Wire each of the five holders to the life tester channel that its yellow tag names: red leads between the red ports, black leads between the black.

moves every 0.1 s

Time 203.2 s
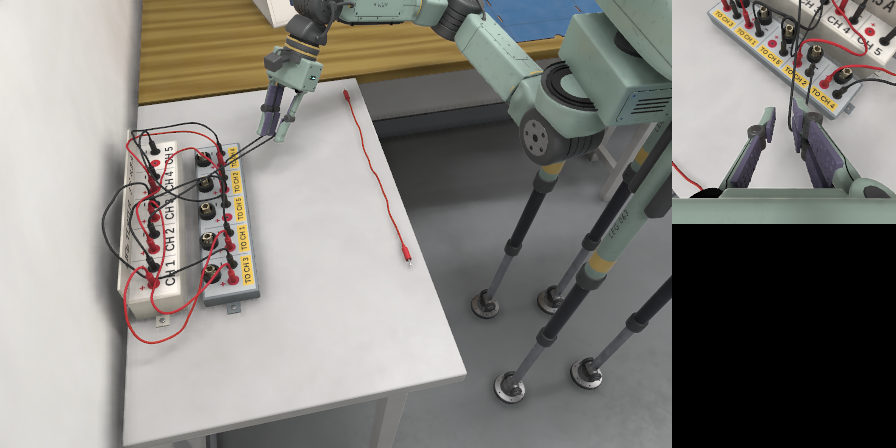C552 R469668440465581453419499559021e564649514

R505494506501501500500
R507496510
hold
hold
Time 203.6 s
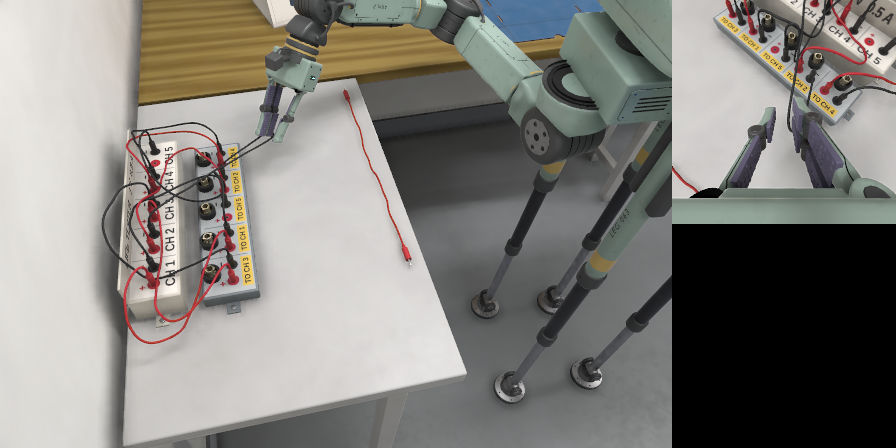C552 R469667439464579450418498557021e563651514

hold
R507497510
R506497509
R506497509
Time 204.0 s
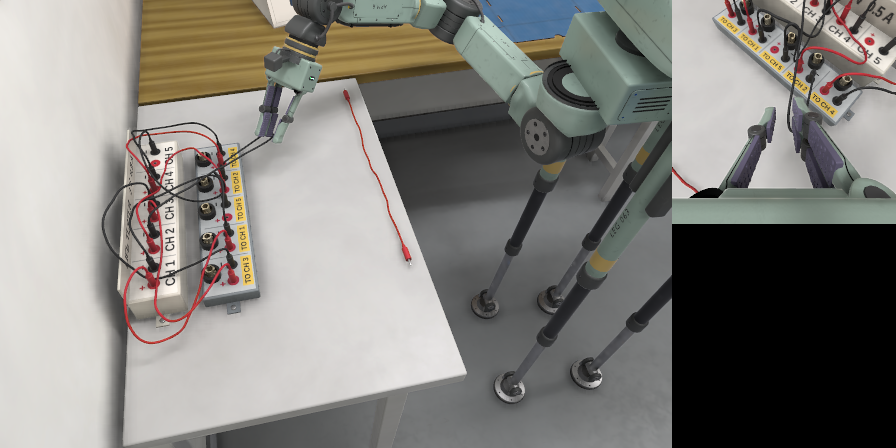C552 R468667438464579450418498557021e563651514

R505497508
R505498508
R505498507
R505498507
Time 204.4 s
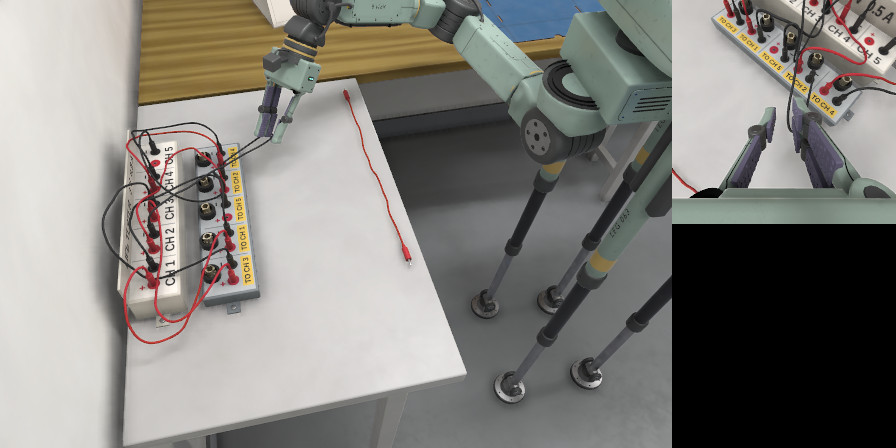C552 R468667438464579451418498557021e562651513

R504498507
R504498507
R503498506
R501499504502503496500
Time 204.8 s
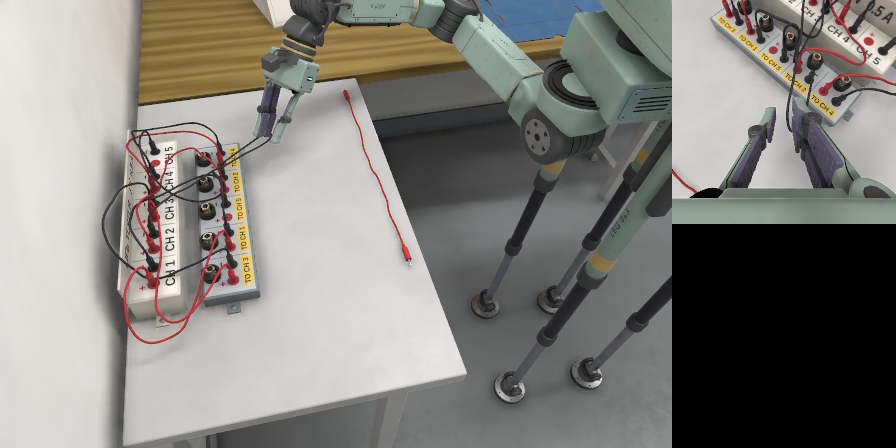C552 R467667438464580451418498558021e562650513

R497499502
R493498499
R491497496
R491494495501502499500
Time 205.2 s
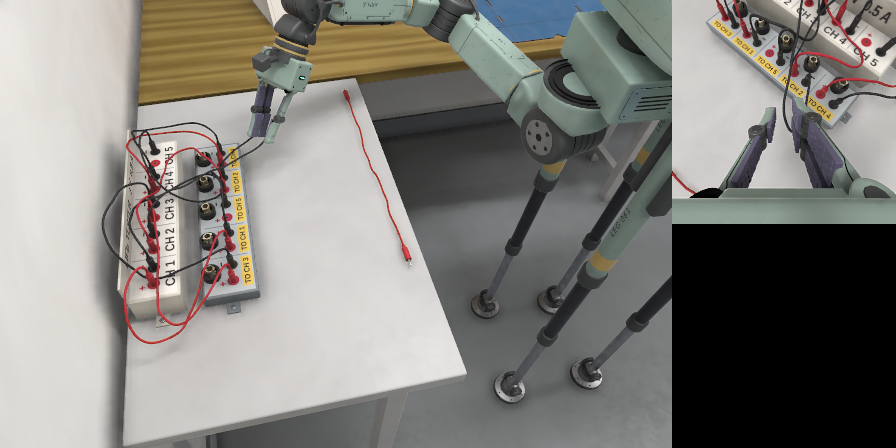C552 R464666437466581452419500559020e558648511

R492491494
R493488495
R495486497
R499483500
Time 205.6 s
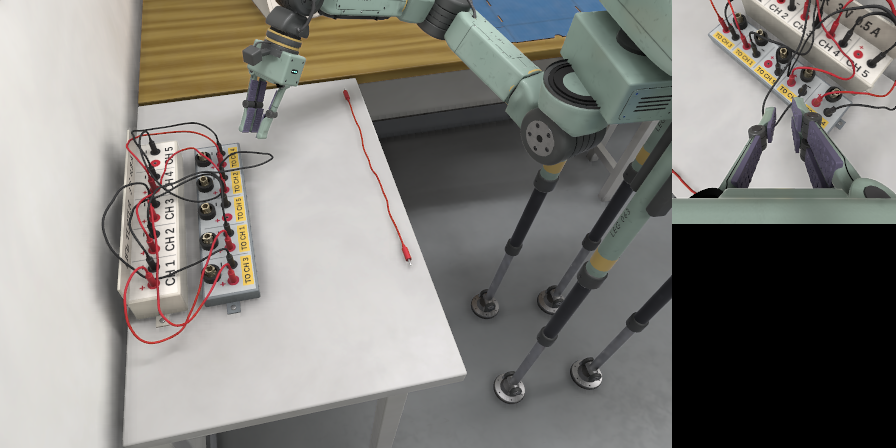C552 R462661435466581453420500559020e555645508

R502483501
R502486501
R501492501
hold
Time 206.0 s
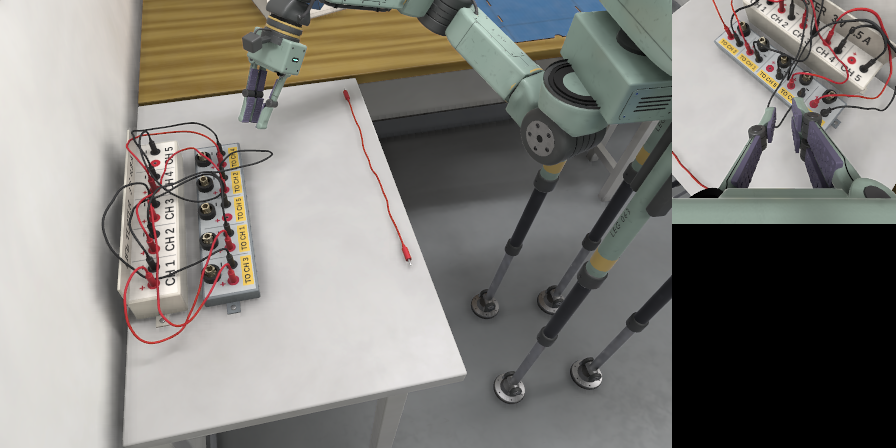C552 R463656435465581453420500559020e555642507

hold
R500500500
hold
R501501502
R504502505501498499500
R508505511503495498500
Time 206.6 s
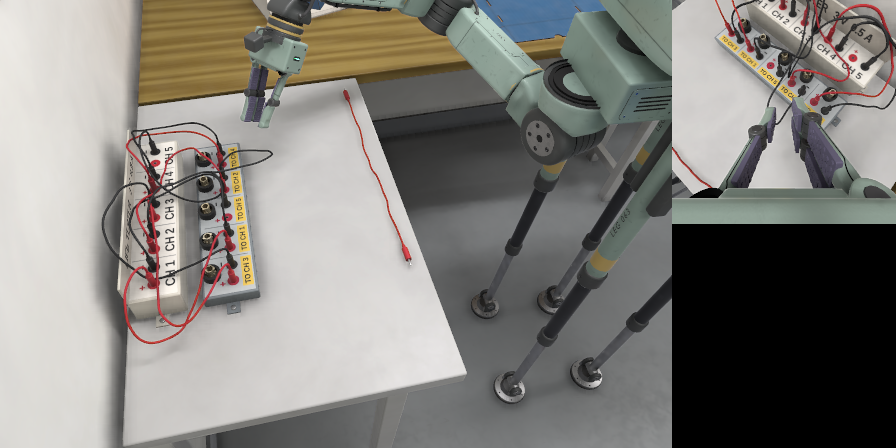C552 R464656437467582453418500558020e555642508

R513508519505492497500
R518512527507489496500
R521513532508487495500
R523515534509486495500
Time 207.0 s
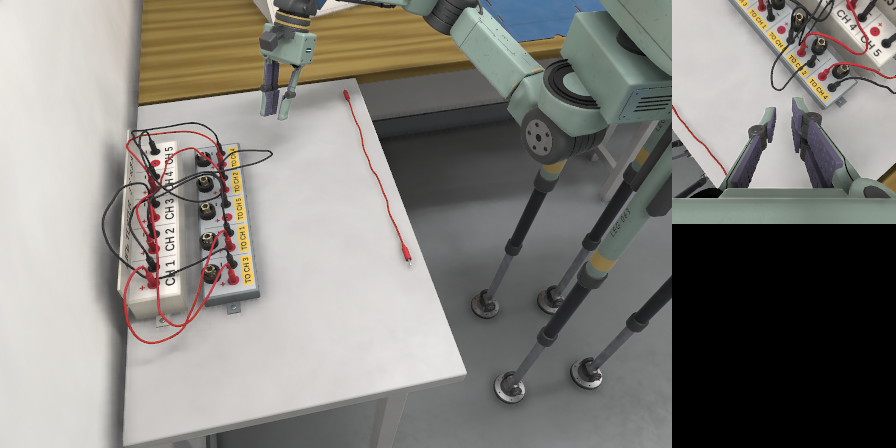C552 R471661449479588458410500544020e558643510

R525516535510486495500
R526516535511485496500
R525516535511485496500
R524516534510486497500
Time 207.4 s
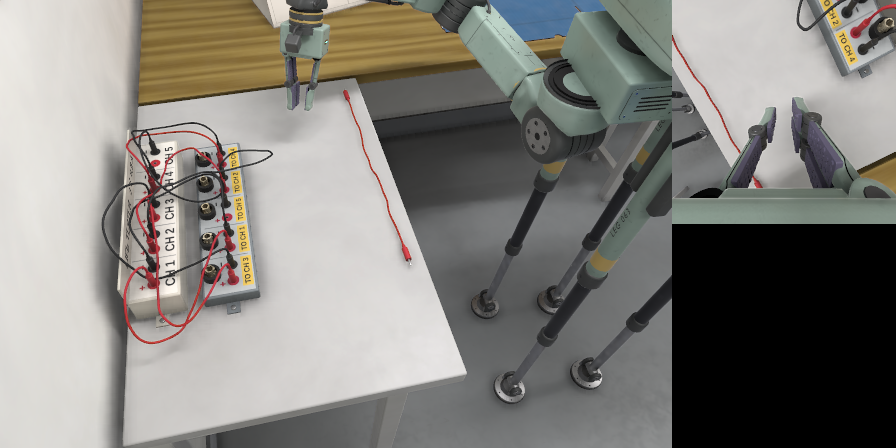C552 R482668464492595469403500523020e564644513

R524515533510486497500e520491507
R524514533510486498500e523484506
R525515533511486499500e525488507
R525516534511486499500e527486506
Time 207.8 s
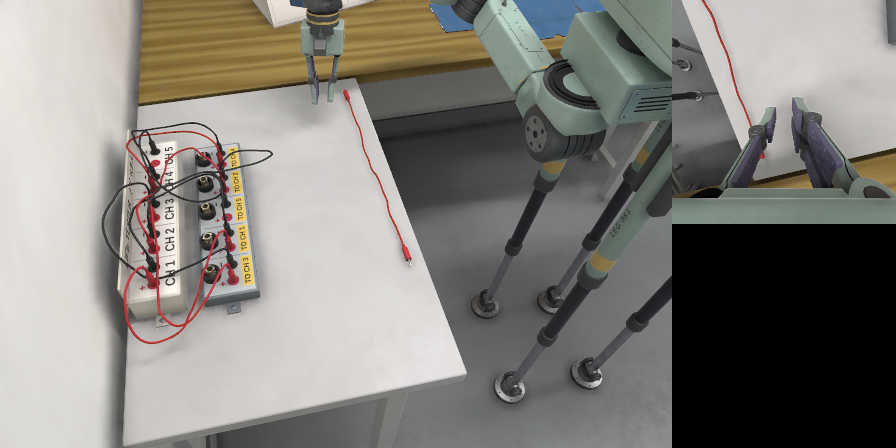C552 R493675478499598482400499503020e574641517

R525515534511486499500e528486505
R524514533510486500500e527495506
R522514530509487501500
R518512524507490501500
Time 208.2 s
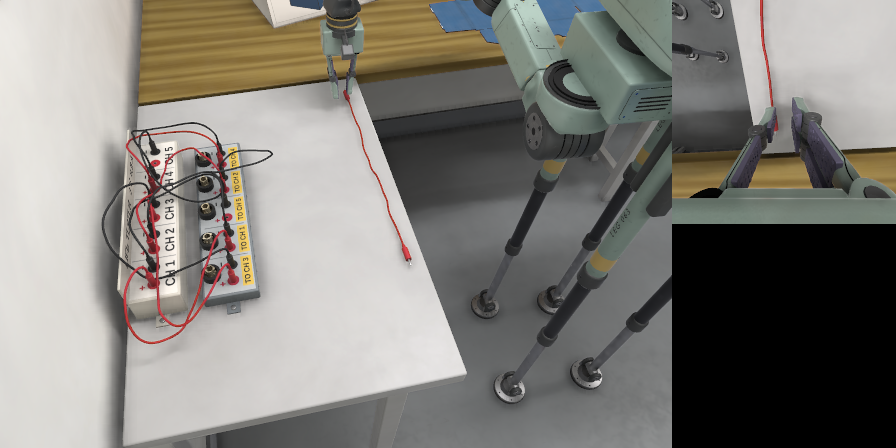C552 R502681492500600496401500483020e586638519

R512507516505494500500
R506503509503496500500
hold
hold
R500500500
